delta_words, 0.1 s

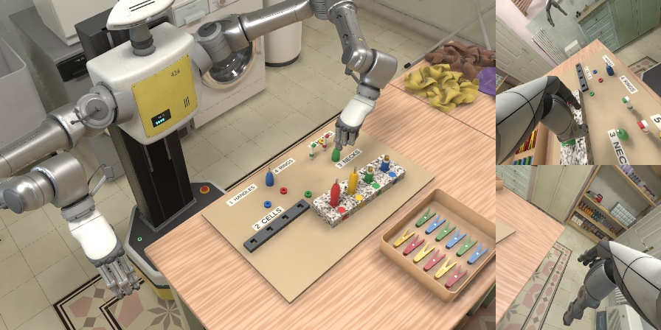R -322 826 491, 0 100 0, 57 0 -82, 104, tips 9 -10 133, 25 112 135, 7 113 135, -11 113 131. L 229 924 938, 1 100 1, 64 -2 77, 20, tips 15 -26 134, 16 -77 136, 7 -47 80, -11 -44 71. Base. Camera 1076, -4 73 68, 100 6 0

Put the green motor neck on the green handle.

R right 0 L left 4 down 18 away 36 tipnear 1 ccw 21 open 1t499500500i500500500m500500500r500500499 B500500500
